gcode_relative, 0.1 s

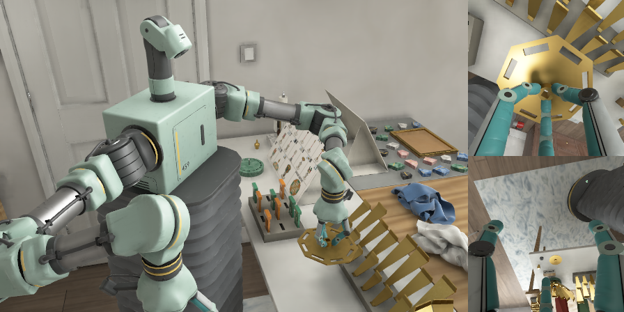R 336 -453 371, 0 0 -100, 0 100 0, 142, tips 0 -82 147, 71 41 147, -71 41 147. L 467 117 175, 1 0 -100, 99 16 1, 19, tips 0 18 146, 15 -9 146, -14 -8 145. Base. Camera 648 -810 969, -40 78 -49, 89 45 -3

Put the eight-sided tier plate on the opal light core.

T2 G91 G1 X-5.7 Y21.6 Z8.9 A0.0 B0.0 C-0.4 S19.5
